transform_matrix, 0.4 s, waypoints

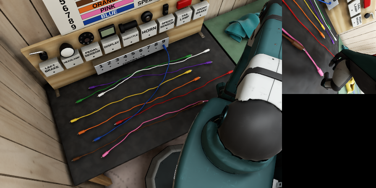R 25 -370 38, -37 -17 -91, 41 -91 0, 13, tips 17 27 107, 17 67 107, 6 44 74. Base. Camera 188 181 990, 21 -39 -90, -92 -39 -4
matrix: 0.832 0.410 -0.372 0.025 0.375 -0.912 -0.166 -0.370 -0.408 -0.002 -0.913 0.038; gripper: 0.013; thumb: 0.017 0.027 0.107; index: 0.017 0.067 0.107; middle: 0.006 0.044 0.074
base: 0.000 0.000 0.000

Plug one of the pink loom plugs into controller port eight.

matrix: 0.807 0.431 -0.404 0.017 0.385 -0.903 -0.193 -0.357 -0.448 0.001 -0.894 0.035; gripper: 0.012
